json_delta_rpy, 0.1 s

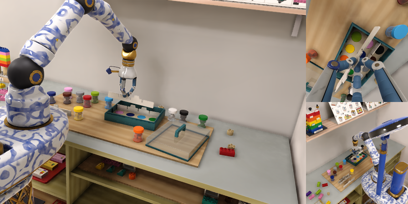R 554 -133 144, -1 2 -100, 100 7 -1, 0, tips 0 -10 146, 5 4 145, -5 4 145. Base. Camera -629 -697 625, 88 31 -36, 36 -93 10

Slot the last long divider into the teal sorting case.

{"arm": {"position": {"x": 1.9, "y": -3.4, "z": -8.2}, "grip": 0.14}}
